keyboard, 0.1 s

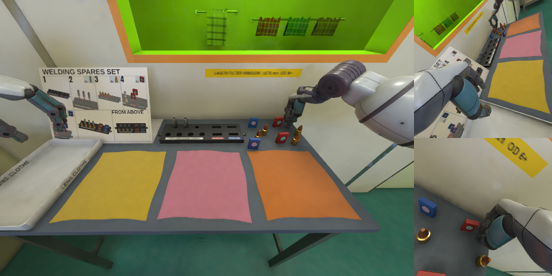R 390 354 551, 0 100 1, 8 -1 100, 7, tips 22 44 153, 30 69 154, 6 74 155. L -446 219 294, 0 100 0, -75 0 -66, 50, tips 21 -23 153, 30 -93 155, 5 -93 154. Base. Head 0 40. Camera 401, 0 64 77, 100 0 0

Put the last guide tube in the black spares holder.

R> x7
